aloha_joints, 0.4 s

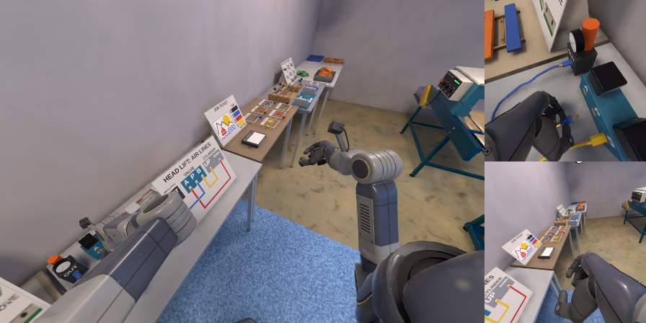R joints 66 36 -38 121 36 -88 62, 495 -326 371, 53 50 -68, 68 -73 0, 14, tips 17 26 106, 17 68 108, 7 43 74, -10 40 66, -22 39 60. L joints -23 71 121 70 -94 -40 106, 511 371 25, 56 -1 -83, 69 -56 47, 2, tips 18 -34 106, 18 -58 107, 6 -45 62, -10 -43 56, -22 -42 51. Torso joints 727. Base. Camera 115 -22 749, 72 -19 -67, -25 -97 0
[-0.401, 1.237, 2.106, 1.218, -1.649, -0.691, 1.857, 0.02, 0.018, -0.034, 0.106, 0.018, -0.058, 0.107, 0.006, -0.045, 0.062, -0.010, -0.043, 0.056, -0.022, -0.042, 0.051, 1.149, 0.624, -0.663, 2.120, 0.635, -1.529, 1.083, 0.15, 0.017, 0.026, 0.106, 0.017, 0.068, 0.108, 0.007, 0.043, 0.074, -0.010, 0.040, 0.066, -0.022, 0.039, 0.060, 0.727, 0.000, 0.000, 0.000]

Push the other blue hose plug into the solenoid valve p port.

[-0.374, 1.232, 2.087, 1.182, -1.661, -0.707, 1.862, 0.00, 0.019, -0.045, 0.100, 0.021, -0.047, 0.101, 0.006, -0.045, 0.063, -0.010, -0.042, 0.056, -0.021, -0.041, 0.051, 1.148, 0.624, -0.664, 2.119, 0.634, -1.529, 1.083, 0.14, 0.017, 0.026, 0.106, 0.017, 0.068, 0.108, 0.007, 0.043, 0.074, -0.010, 0.040, 0.066, -0.021, 0.039, 0.060, 0.727, 0.000, 0.000, 0.000]
